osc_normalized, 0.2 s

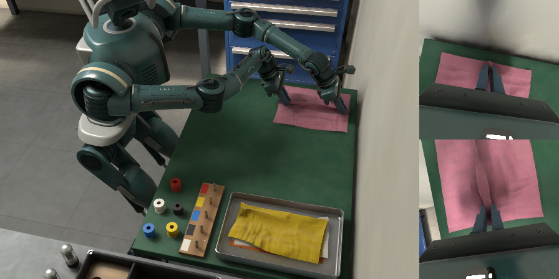R 530 176 17, 50 0 -87, -1 -100 0, 11. L 726 171 17, 52 -2 -85, -2 -100 1, 8. Base. Camera 647 -1089 1076, -22 67 -70, 96 26 -6

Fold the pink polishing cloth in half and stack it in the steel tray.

[0.000, 0.000, -0.006, 0.000, 0.000, 0.000, 1.00, 0.000, 0.000, -0.006, 0.000, 0.000, 0.000, 0.99, 0.000, 0.000, 0.000]
